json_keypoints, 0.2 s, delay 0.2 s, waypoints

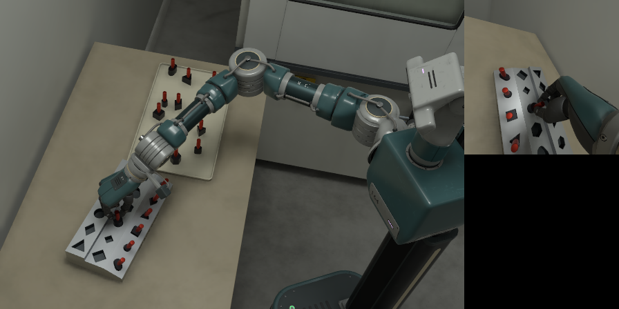R 676 -258 886, 1 -1 -100, 99 12 1, 0, tips 16 36 125, 16 59 126, 7 44 67, -10 41 59, -21 41 54. Base. Camera 803 566 2213, -28 -55 -79, -94 34 10
{"arm": {"points": [674.1, -256.8, 1006.3, 665.5, -258.7, 886.2, 685.5, -256.3, 886.4], "thumb": [16.4, 36.2, 124.8], "index": [16.0, 58.7, 125.9], "middle": [6.7, 43.9, 66.7], "ring": [-9.8, 41.4, 59.1], "little": [-21.1, 40.6, 53.8]}, "base": [0.0, 0.0, 0.000]}

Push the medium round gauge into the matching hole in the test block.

{"arm": {"points": [673.9, -257.5, 1002.2, 665.4, -259.3, 882.1, 685.4, -256.9, 882.3], "thumb": [17.3, 43.3, 122.7], "index": [17.0, 51.4, 123.7], "middle": [6.6, 43.7, 67.4], "ring": [-9.9, 41.6, 58.8], "little": [-20.2, 39.9, 54.3]}, "base": [-0.8, -0.5, -0.001]}
